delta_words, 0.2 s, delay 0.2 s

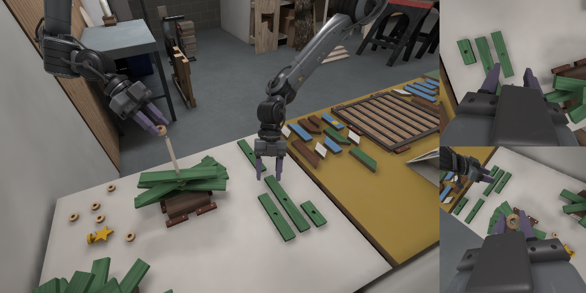R -187 336 426, 62 72 -31, -44 0 -90, 29. L 129 541 397, -4 83 -55, -100 0 7, 52. Base. Camera 696, -4 70 71, 100 6 0

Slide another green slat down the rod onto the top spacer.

R right 10 down 12 tipaway 0 close 29 L right 47 down 48 near 6 tipaway 2 ccw 17 B500500500
